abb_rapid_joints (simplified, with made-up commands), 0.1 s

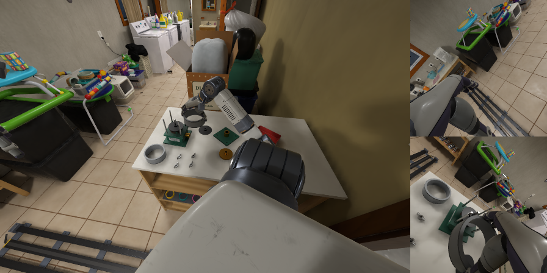R joints -3 49 35 109 56 -87 -20, 445 -536 212, 4 -16 -99, 98 18 1, 96, tips 15 -14 121, 22 114 119, 4 112 123, -12 107 121, -28 104 102. L joints 93 13 -67 83 55 -98 61, 625 -5 405, 0 0 -100, -100 0 0, 96, tips 15 12 123, 21 -106 124, 4 -106 125, -13 -107 122, -28 -104 102. Torso joints 788. Base. Head -58 46. Camera 92 -69 661, 37 -60 -72, -85 -52 0
T_ROB_R: MoveAbsJ [-3.4,48.5,35.0,109.3,56.3,-86.9,-20.0], v10, fine, tool0;
T_ROB_R: g_MoveTo 96.0;
T_ROB_R: Set_thumb [14.7,-14.2,121.5];
T_ROB_R: Set_index [21.6,113.9,119.2];
T_ROB_R: Set_middle [4.2,112.0,123.3];
T_ROB_R: Set_ring [-12.2,107.4,121.5];
T_ROB_R: Set_little [-28.2,103.9,102.2];
T_ROB_L: MoveAbsJ [93.0,12.5,-67.4,82.7,55.1,-97.8,61.0], v10, fine, tool0;
T_ROB_L: g_MoveTo 96.0;
T_ROB_L: Set_thumb [15.1,12.0,123.1];
T_ROB_L: Set_index [21.1,-105.7,124.2];
T_ROB_L: Set_middle [4.0,-106.2,125.3];
T_ROB_L: Set_ring [-12.5,-106.9,121.5];
T_ROB_L: Set_little [-28.1,-104.4,102.2];
Set_torso [787.7];
Set_base [0.0,0.0,0.0];
Set_head [-58.4,45.7];

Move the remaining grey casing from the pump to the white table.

T_ROB_R: MoveAbsJ [-8.9,43.3,37.2,110.2,53.2,-83.3,-21.9], v300, fine, tool0;
T_ROB_R: Set_thumb [10.7,3.8,123.5];
T_ROB_R: Set_index [21.1,96.0,124.9];
T_ROB_R: Set_middle [4.3,96.2,125.3];
T_ROB_R: Set_ring [-11.2,98.4,123.5];
T_ROB_L: MoveAbsJ [93.0,12.5,-67.4,82.8,55.1,-97.8,61.1], v10, fine, tool0;
Set_base [-0.1,0.0,0.0];
